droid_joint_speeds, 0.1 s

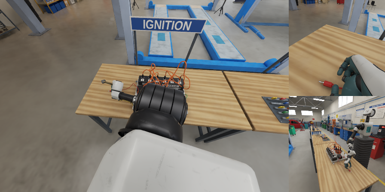R joints 2 30 75 -3 -44 93, 466 -526 34, 45 14 -88, 29 -96 0, 13, tips 17 27 106, 17 67 108, 6 43 74, -10 41 66, -21 39 60. Torso joints 444. Base. Head -73 55. Camera 12 -75 736, 17 -54 -82, -95 -30 0

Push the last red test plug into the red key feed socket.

[0.18, -0.14, -0.41, -0.10, 0.37, -0.22, 0.86, 0.000, 0.000, 0.000, 0.000, 0.000, 0.000, 0.000, 0.000, 0.000, 0.000, 0.000, 0.000, 0.000, 0.000, 0.000, 0.000, 0.000, 0.000, 0.00, 0.00, 0.00]
